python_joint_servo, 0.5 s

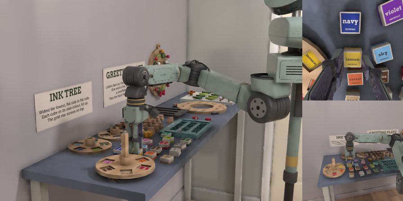R joints 47 102 -82 111 -76 93 -96, 675 77 39, 0 0 -100, -34 -94 0, 33. Torso joints 561. Camera 445 1316 450, 14 -97 -19, -99 -14 0
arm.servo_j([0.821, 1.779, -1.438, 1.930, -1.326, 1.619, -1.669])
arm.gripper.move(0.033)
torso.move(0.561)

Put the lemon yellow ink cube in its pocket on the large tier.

arm.servo_j([0.777, 1.854, -1.386, 1.860, -1.245, 1.657, -1.508])
arm.gripper.move(0.018)
